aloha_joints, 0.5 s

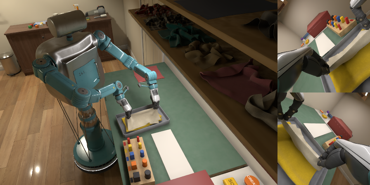R joints 76 6 -107 92 38 -92 122, 455 -15 95, 0 0 -100, 90 -44 0, 0, tips 16 36 125, 22 49 125, 7 48 126. L joints 43 23 -39 77 46 -61 -11, 571 150 97, 0 0 -100, -79 62 0, 0, tips 15 -36 125, 21 -48 125, 8 -49 127. Torso joints 366. Base. Camera 1082 -771 1033, -45 66 -60, 85 53 -6
[0.758, 0.408, -0.674, 1.349, 0.808, -1.065, -0.194, 0.00, 0.015, -0.036, 0.125, 0.021, -0.048, 0.125, 0.008, -0.049, 0.127, 1.327, 0.108, -1.859, 1.602, 0.656, -1.603, 2.125, 0.00, 0.016, 0.036, 0.125, 0.022, 0.049, 0.125, 0.007, 0.048, 0.126, 0.366, 0.000, 0.000, 0.000]

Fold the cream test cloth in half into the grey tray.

[0.697, 0.454, -0.678, 1.390, 0.819, -1.027, -0.196, 0.00, 0.018, -0.067, 0.112, 0.019, -0.031, 0.117, 0.005, -0.037, 0.121, 1.277, 0.066, -1.879, 1.573, 0.623, -1.610, 2.160, 0.00, 0.018, 0.067, 0.112, 0.019, 0.030, 0.116, 0.005, 0.038, 0.120, 0.366, 0.000, 0.000, 0.000]
